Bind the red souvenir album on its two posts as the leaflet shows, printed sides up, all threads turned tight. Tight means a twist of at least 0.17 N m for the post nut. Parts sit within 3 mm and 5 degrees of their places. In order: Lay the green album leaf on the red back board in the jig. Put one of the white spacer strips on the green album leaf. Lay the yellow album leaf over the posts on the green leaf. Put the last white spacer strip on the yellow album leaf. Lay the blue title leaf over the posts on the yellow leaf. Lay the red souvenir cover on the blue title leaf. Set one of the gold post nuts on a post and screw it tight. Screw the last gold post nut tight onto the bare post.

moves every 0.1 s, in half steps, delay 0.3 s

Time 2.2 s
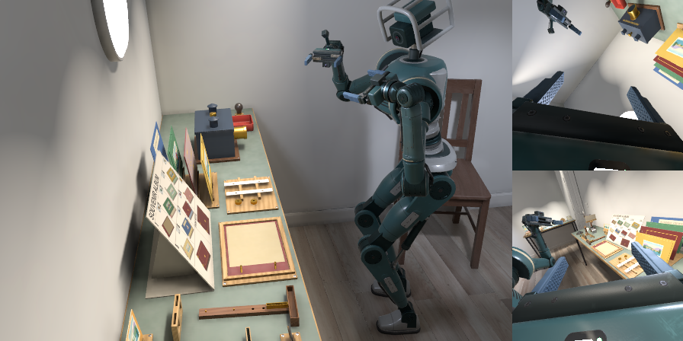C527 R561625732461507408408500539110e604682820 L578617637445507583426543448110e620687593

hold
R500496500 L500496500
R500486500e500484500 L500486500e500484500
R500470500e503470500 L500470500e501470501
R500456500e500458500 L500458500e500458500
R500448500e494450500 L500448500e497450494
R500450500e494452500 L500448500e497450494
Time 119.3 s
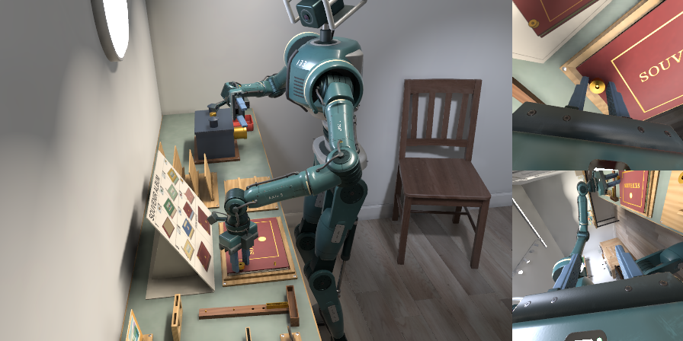C527 R485654668528516405497599516060e517660777 L480718533500600500560500580032e552642537

L500500500500386500500
L500500500500386500500
L500500500500388500500
L500500500500386500500
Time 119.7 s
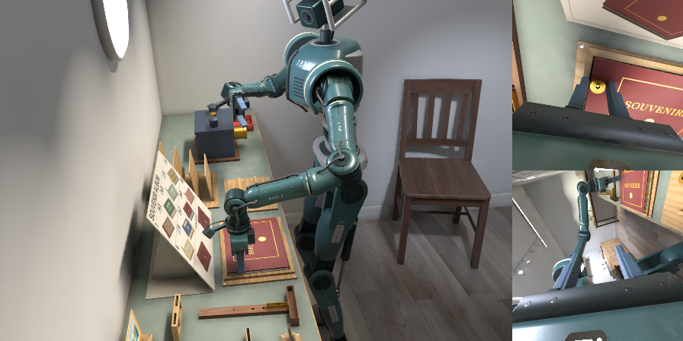C527 R485654668528516405497599516060e516660777 L480718533500600500482500598032e553644537

L500500500501386499500
L500500500501388499500
L499500499500388500500
L500500500500386500500
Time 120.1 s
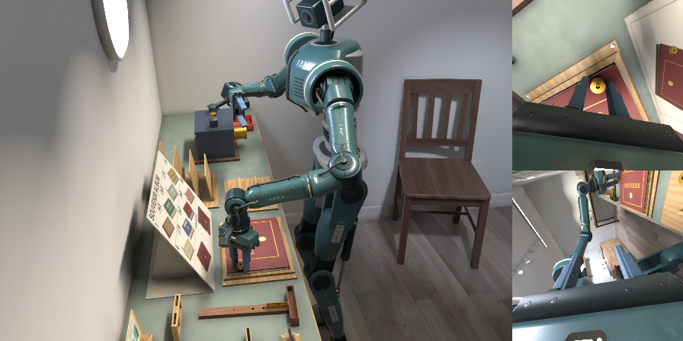C527 R485654668528516405497599516060e516660777 L480718533500600500415500552032e554647539

L500500500500386500500
L500500500500388500500e500518511
L500500500501388499500
L501500499501386499500
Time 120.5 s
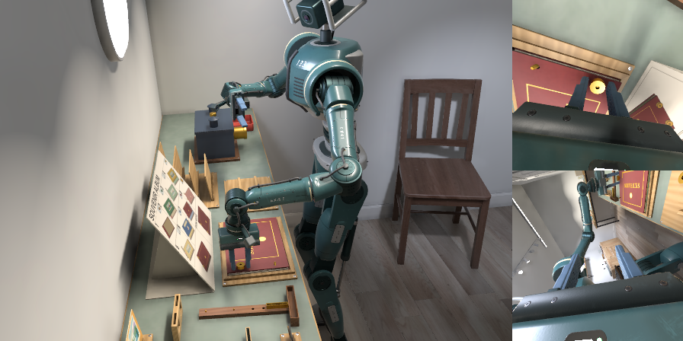C527 R485654668528516405497599516060e516660777 L480718533500600500404500472032e554651541

L501500499500394500500
L500500500499434499500
L500500500499476499500
L497500500500496500500
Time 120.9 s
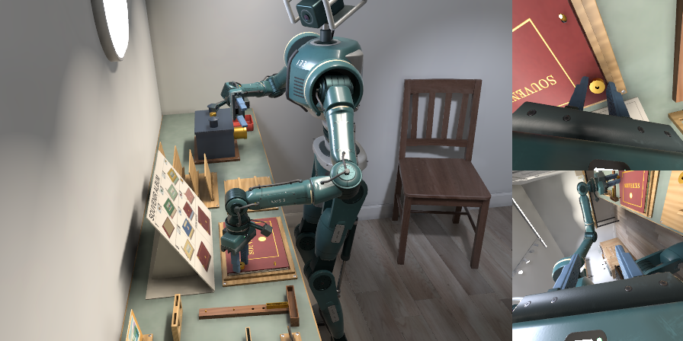C527 R485654668528516405497599516060e517660777 L480718534500600501457500410032e554656544

hold
L500500500500504500468
L500500500500516500500
L500500500500534500500
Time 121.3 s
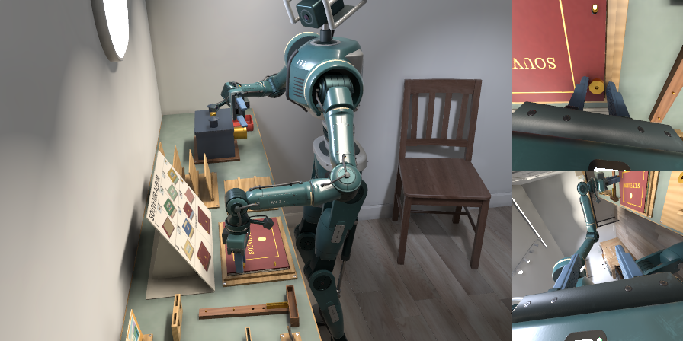C527 R485654668528516405497599516060e517660777 L480718533500600500485500401032e554658546

L500500500499568501500
L500500500499598501500
L500500500500610500500
L500500500500612500500
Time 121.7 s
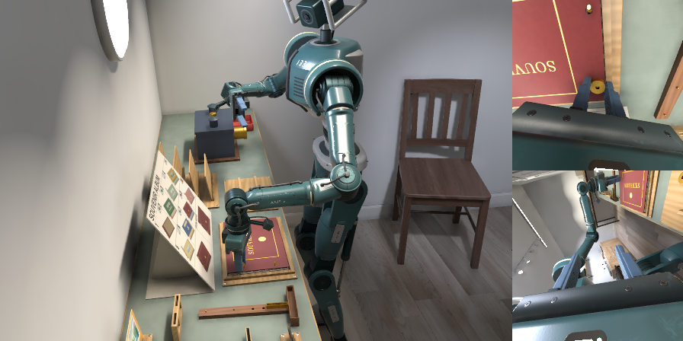C527 R485654668528516405497599516060e517660777 L480718534500600500473500404024e554658545

L500500500500612500500e497470483
L500500500500614500500
L500500500500614500500
L501500501499612501500
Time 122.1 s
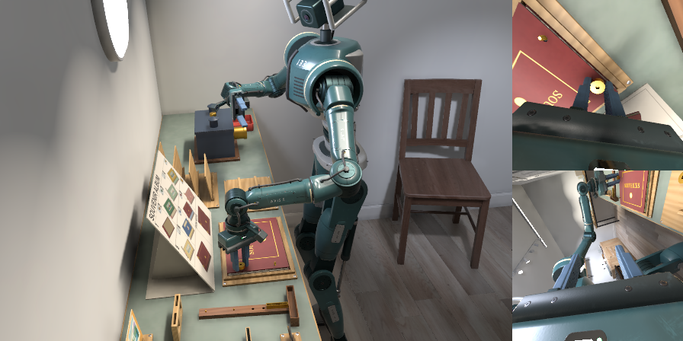C527 R485654668528516405497599516060e517660777 L480718533500600500414500449024e554653542

L501500501500612503500
L501500501501614501500
L500500500500614500500
L500500500500614500500
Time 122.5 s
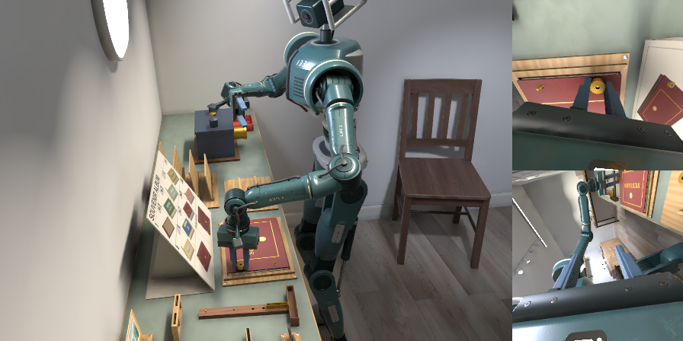C527 R485654668528516405497599516060e517660777 L480718533500600500404500530024e553647539

L500500500500614500500
L501500501500612500500
L501500501500612500500
L500500500501614501500
